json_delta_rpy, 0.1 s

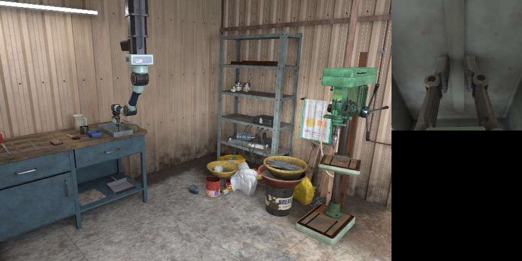R 502 100 139, 0 0 -100, 20 -98 0, 20. Base. Camera -2262 673 874, 86 -45 -26, -46 -89 0

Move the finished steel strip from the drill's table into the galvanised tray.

{"arm": {"position": {"x": 0.0, "y": 0.0, "z": 1.0}, "grip": 0.41}}
